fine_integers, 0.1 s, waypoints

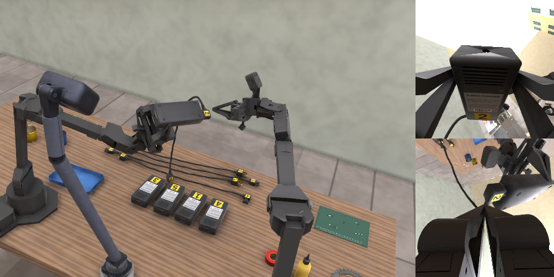R 374 -85 477, -10 96 -24, -97 -4 25, 0. L 239 10 480, 2 -60 80, -46 -71 -53, 65. Camera -580 -531 1072, 75 36 -56, 50 -86 10
37365,-8479,47729,-13304,15516,13159,0,23853,1031,47952,2306,-8515,25514,6468

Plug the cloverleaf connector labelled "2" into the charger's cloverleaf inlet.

37196,-8647,47022,-14199,15064,13419,0,23820,1003,47928,2254,-8702,25503,5880
